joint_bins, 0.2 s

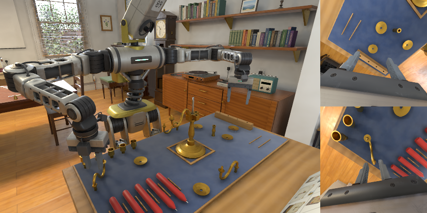R joints 80 69 -94 99 -89 81 -112, 405 -353 928, -9 7 -99, 62 79 0, 30. L joints 94 71 -94 100 -89 90 -33, 425 376 1013, 0 0 -100, -88 -48 0, 77. Torso joints 464. Base. Camera 941 -453 1316, -78 52 -35, 56 83 -1

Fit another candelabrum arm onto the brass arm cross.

127 128 128 128 128 127 127 69 128 128 128 128 128 128 128 180 128 128 128 128
